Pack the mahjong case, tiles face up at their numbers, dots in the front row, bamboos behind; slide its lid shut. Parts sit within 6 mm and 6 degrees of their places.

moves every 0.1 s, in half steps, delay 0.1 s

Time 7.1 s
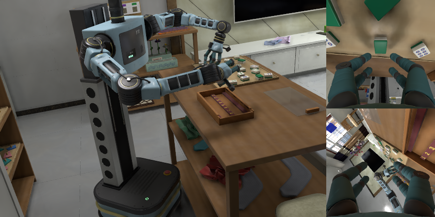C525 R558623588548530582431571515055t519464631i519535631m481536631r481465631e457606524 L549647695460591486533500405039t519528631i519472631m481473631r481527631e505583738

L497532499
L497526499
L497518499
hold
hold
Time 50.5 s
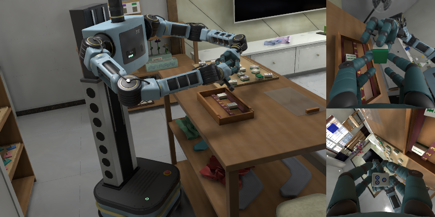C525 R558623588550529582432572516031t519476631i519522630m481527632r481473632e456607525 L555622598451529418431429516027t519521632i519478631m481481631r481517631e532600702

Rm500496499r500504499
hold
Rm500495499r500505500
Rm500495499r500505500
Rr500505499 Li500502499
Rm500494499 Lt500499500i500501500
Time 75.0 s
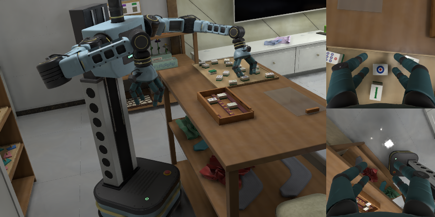C525 R473616518501600500410501544056t519464631i519536631m481536631r481464631e399578507 L592650654513590459405500470054t519535631i519465631m481465631r481535631e523592721

L500522500t500495499i500508499m500508499r500492499
L498516501t500500501i500499500m500499500r500501500
hold
Li500497501m500497501
hold
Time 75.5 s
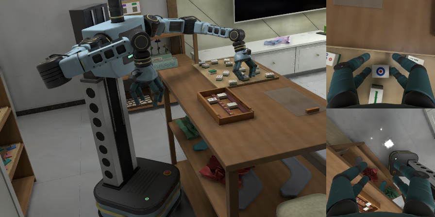C525 R473616518501600500410501544056t519464631i519536631m481536631r481464631e399578507 L592654654513590459405500470047t519532631i519469631m481469630r481531631e523593721

L498498501
Lm500499500
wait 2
L498500501503500501500t500495500i500505500m500505500r500495500
Lm500505500
Lt500494499i500505499m500505500
Lt500495500i500505500m500505500r500496500
Lt500496499i500506499m500505499r500495499
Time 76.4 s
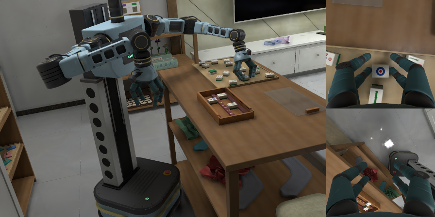C525 R473616518501600500410500544056t519464631i519536631m481536631r481464631e399578507 L592654654513591460405500470039t519527631i519472631m481472631r481528631e523593720

L497492499t500494499i500510498m500510498r500490498
L494468496t500493498i500512497m500513497r500487497
L486438488t500501500i500498500m500502500r500498500
L462412466499500503500t500503501
L434402441499502507500i500493502
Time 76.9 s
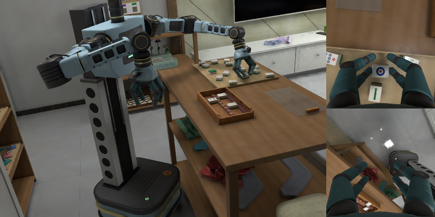C525 R473616518501600500410500544056t519464631i519536631m481536631r481464631e399578507 L591649653513591460405500470024t519522630i519481630m481474631r481526631e523592721

L402414413496504510500m500503500e502476504
L379438395497506512500r500497500
L365466384495506513500m500504500
L357484379496506515500r500496500
L355496375496506515500m500504499
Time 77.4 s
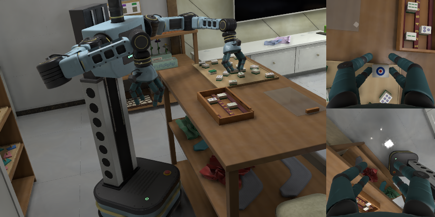C525 R473616518501600500410500544056t519464631i519536631m481536631r481464631e399578507 L572636636506591458404494472033t519524631i519475631m481473632r481527631e523588721

L353502374496508515500m500505499r500495500
L358514376496506515500r500495499
L366526385495506513500m500505499
L392540409r500494499
L423550437m500506499e516528456
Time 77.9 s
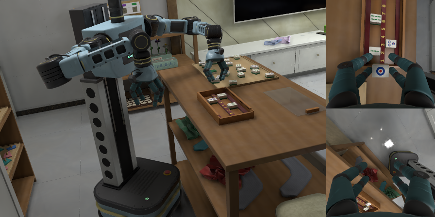C525 R473616518501600500410500544056t519464631i519536631m481536631r481464631e399578507 L545638613497590457404485476033t519524631i519475631m481474632r481526632e529593712

L455542465497502503500r500494498
L476526484m500506498
hold
Lm500507498r500493498
hold
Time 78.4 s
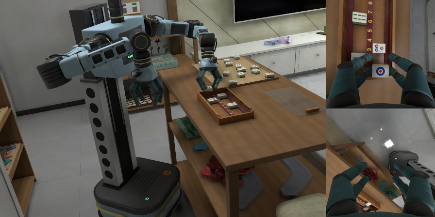C525 R473616518501600500410501544056t519464631i519536631m481536631r481464631e399578507 L537644607494589456404483477033t519524631i519475631m481474631r481526631e531597707

hold
Lm500508498
hold
Lr500492498
hold
Lm500508498
Lm500509498
L498500501
L499510503501502502500r500491498
L500522504
L502532506
L502536504m500510498
L500532504r500490498
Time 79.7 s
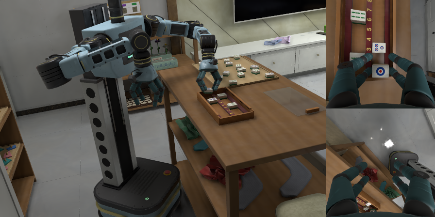C525 R473616518501600500410501544056t519464631i519536631m481536631r481464631e399578507 L537647607493589456404482478033t519524631i519475631m481474631r481526631e531598707

L499526503
L499518503500500496500
L500512504501500493500
L497508503503500488500m500511498
L497506503503500486500r500489498
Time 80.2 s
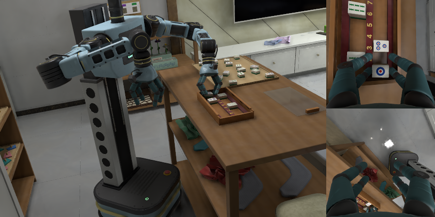C525 R473616518501600500410501544056t519464631i519536631m481536631r481464631e399578507 L538652607494590456404483478033t519524631i519475631m481474631r481526631e530600707

L494504502
L496502502
L496502502501500497500
Lm500511498r500488497
hold
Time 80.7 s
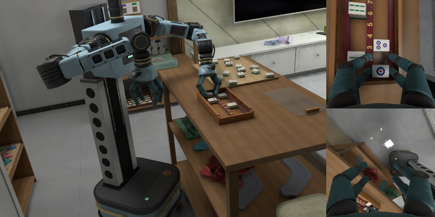C525 R473616518501600500410501544056t519464631i519536631m481536631r481464631e399578507 L537653607500590457403490478033t519524631i519475631m481475631r481526632e530600707

hold
L501500502t500506500i500494500m500505498r500493498
L501498502t500511500i500489500m500498499r500500498
L503488503m500496499r500502498
L504474505t500507500m500495500r500504499
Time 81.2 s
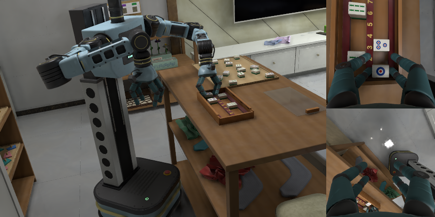C525 R473616518501600500410501544056t519464631i519536631m481536631r481464631e399578507 L537653607500591458403490478046t519531631i519469631m481473631r481527631e530600707

L504450514m500495500r500505500
L501430528m500494500r500507501
L502420565500502500500i500499500m500494500r500506501
L503424608499504498500
L504442646501506497500
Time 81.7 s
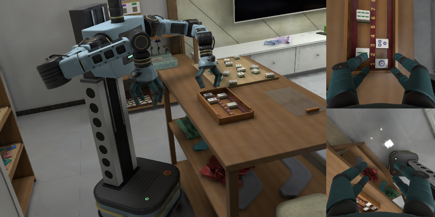C525 R473616518501600500410500544056t519464631i519536631m481536631r481464631e399578507 L538642612500590457403490478055t519536631i519465631m481466631r481534631e529596710

L504460672501506497500
L503478686501506497500r500501500
L501490691501508497500
L502496693500508496500e339406593
L502498693502508495500e340416568
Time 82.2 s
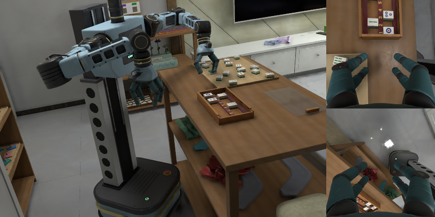C525 R473616519501600500410500544056t519464631i519536631m481536631r481464631e399578507 L540636645500590457402492482055t519536631i519465631m481464631r481535631e509581735

L503498695500508496500
L503498695500508496500
L503500695500508496500
L503500695502508495500
L503500695502508495500e412486503
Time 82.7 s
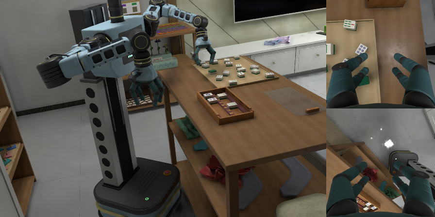C525 R473616518501600500410500544056t519464631i519536631m481536631r481464631e399577507 L541636681501590457401495487055t519536631i519465631m481464631r481535631e480567745

L502500697503508497500e431496501
L501504695503508497500e457508501
L500514694501506497500
L502534682501506497500
L500556663503504497500
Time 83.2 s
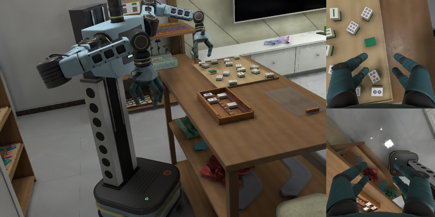C525 R473616519501600500410501544056t519464631i519536631m481536631r481464631e399577507 L542637718502590457400498492055t519536631i519465631m481464631r481536631e468567746

L498572623503504497500
L498576581
L497558545
L498534520
hold
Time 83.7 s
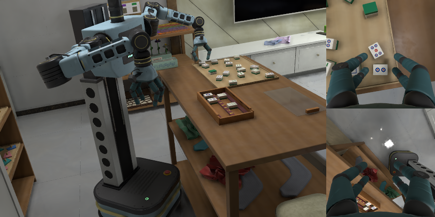C525 R473616519501600500410501544056t519464631i519536631m481536631r481464631e399577507 L542649737502590457400500494055t519536631i519465631m481464631r481536631e471571747

hold
hold
L498500501
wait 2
L499508498t500498500i500503500m500503500r500497500
L500518496t500494499i500509499m500509499r500491499
L499522494t500498500i500503500m500503500r500497500
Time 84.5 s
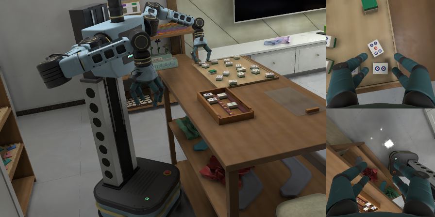C525 R473616519501600500410501544056t519464631i519536631m481536631r481464631e399577507 L542650738502591458400500494055t519536631i519465631m481464631r481535631e472571747

L498520496t500494499i500508499m500508499r500492499
L497514499t500500501i500498500m500498500r500502500
hold
Lm500497501
Lt500501500
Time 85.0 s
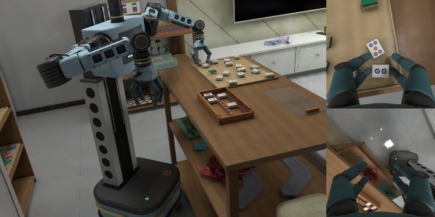C525 R473616519501600500410501544056t519464631i519536631m481536631r481464631e399577507 L542654737502591458400500494045t519532631i519470631m481469630r481530631e473572747

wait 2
Lt500495500i500505501m500505500r500495501
L497500499
Lt500495500i500505500m500505500r500495500
Lt500499500i500501500m500501500r500499500
L499498498t500495499i500507499m500507499r500493499
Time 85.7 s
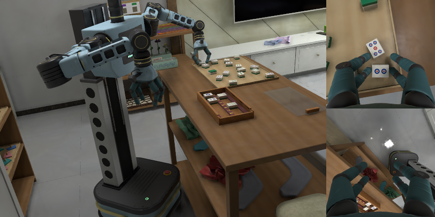C525 R473616519501600500410501544056t519464631i519536631m481536631r481464631e399577507 L542654737502591458400500494039t519528631i519472631m481472631r481528631e473572747

L499492498t500492498i500512497m500512497r500488497
L498470494t500490497i500514496m500514496r500486496
L498442486500498500500t500501500i500498500m500502500r500499500
L498416455r500499500
L497404421501496502500t500505502
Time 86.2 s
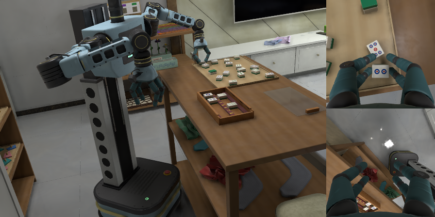C525 R473616519500600500410500544056t519464631i519536631m481536631r481464631e399577507 L542651736502591458400500494020t519520629i519483629m481474631r481526631e472571747

L496414380500496504500r500497500
L495436352500496504500m500503500
L495462330499496507500m500504500r500496500e508490499
L495480321498494505500
L496492317497494508500r500496499
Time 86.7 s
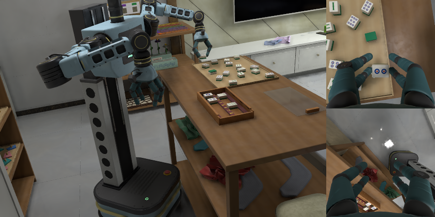C525 R473616519501600500410501544056t519464631i519536631m481536631r481464631e399577507 L542637715501591459400498491033t519525631i519475631m481473632r481527632e468566746

L495496315496494506500m500505499r500495499
L494498313497494508500
L494498313496492506500
L494500313496492506500m500506499
L494500313494492507500r500494499
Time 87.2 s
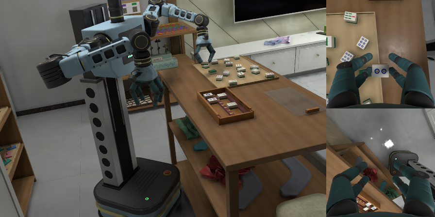C525 R473616518501600500410501544056t519464631i519536631m481536631r481464631e399578507 L542636681499591459401493487033t519525631i519475631m481474632r481526632e481567745

L494498313494492507500m500506498r500494498
L494498313494492507500m500506498
L494498313496492506500
L494498313496494506500m500507498r500494498e645590390
L493500311496494506500r500493498e635580373
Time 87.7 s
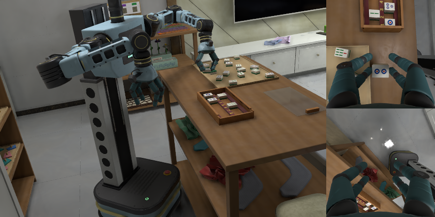C525 R473616518501600500410501544056t519464631i519536631m481536631r481464631e399578507 L541636646496591458402488483033t519525631i519475631m481474631r481526631e507580736

L494504313496494506500e621570355
L493514320497494503500r500493499
L493526336m500508499
L492540369498496501500r500492499
L493548407m500508498
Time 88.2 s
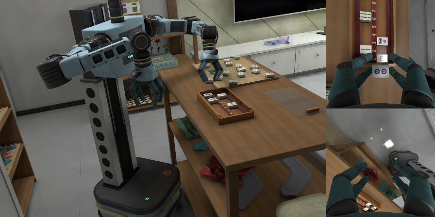C525 R473616518501600500410501544056t519464631i519536631m481536631r481464631e399578507 L540638612494590457404483479033t519525631i519475631m481474631r481526631e530594711

L495540448
L498526475
Lm500508498r500491498
hold
Lm500509498
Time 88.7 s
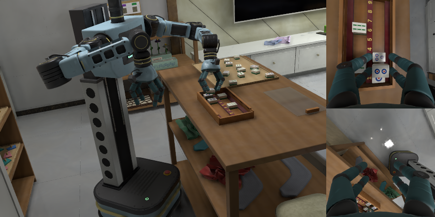C525 R473616518501600500410501544056t519464631i519536631m481536631r481464631e399578507 L539644600494590456404483478033t519525631i519475631m481474631r481526631e533599700

Lr500490498
hold
hold
L497506508478498483500
L495512513458496468500r500489498
L490516517451496462500m500510498
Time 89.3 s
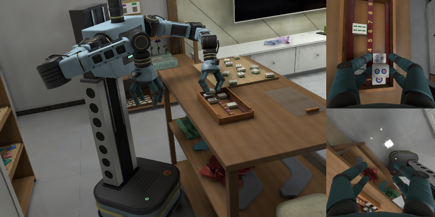C525 R473616518501600500410500544056t519464631i519536631m481536631r481464631e399578507 L540645599497588452404485478033t519525631i519475631m481474631r481526631e533599700

L486514517456498464500r500489497
L486512513472498475500
L490510507485500485500
L493508505r500489497
L496504506501500497500
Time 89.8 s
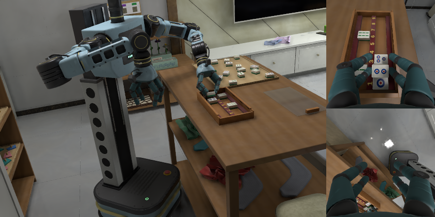C525 R473616518501600500410500544056t519464631i519536631m481536631r481464631e399578507 L538648601514574434402499478033t519525631i519475631m481474631r481525631e526601714

L502506499520500511500m500512497
L505508491541502524500
L509510485546504537500
L507512486541506541500
L503510492527504532500
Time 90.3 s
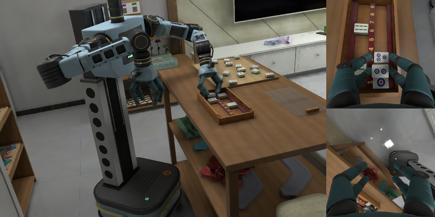C525 R473616518501600500410501544056t519464631i519536631m481536631r481464631e399578507 L539650600504585448403492478033t519525631i519475631m481474631r481525631e529602707

L500510496m500513497e514496468
L500508500506500504500
L500508500503500497500r500488497
L500506500502500490500
L497506499503500486500
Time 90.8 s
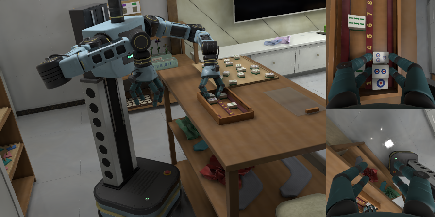C525 R473616518501600500410501544056t519464631i519536631m481536631r481464631e399578507 L539652600495589456404484479033t519525631i519475631m481474631r481525631e532601700

Lm500514496r500488496
hold
hold
hold
hold
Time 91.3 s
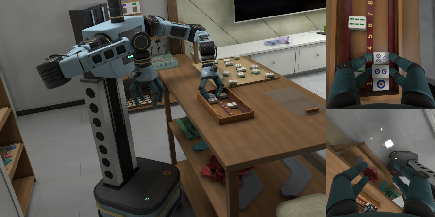C525 R473616518501600500410501544056t519464631i519536631m481536631r481464631e399578507 L539653599501590457403490478033t519525631i519475631m481475631r481526631e532601700

Lr500486497
Lt500507500i500494501m500507498r500493498
Lt500512500i500488501m500500499r500499499
L501496502m500498499r500501499
L501486502m500496499r500502499
L504472505m500494500r500503499
L505450511m500493501r500505500
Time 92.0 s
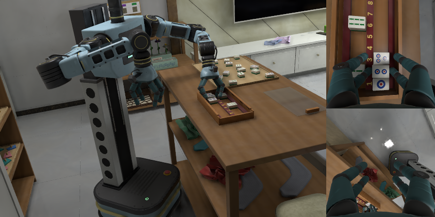C525 R473616518501600500410500544056t519464631i519536631m481536631r481464631e399578507 L539653599501590457403490478055t519536631i519465632m481473630r481528630e532601700

L509432527m500493501r500507501
L520422561500504500500r500506501
L534422599501506497500
L546440637501508497500m500498500
R499498503 L551460661501510497500
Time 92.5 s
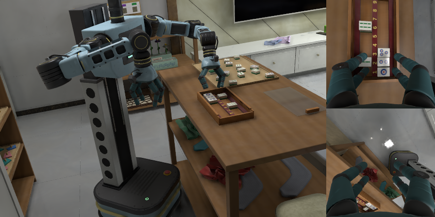C525 R473616518501600500410500544056t519464631i519536631m481536631r481464631e399578507 L542641606500590456403491479056t519536631i519464632m481465631r481535631e531596706

L555480674501512497500r500501500
L557490680501512497500
L558496682500512496500
L559498684502512495500
L559500684502514495500
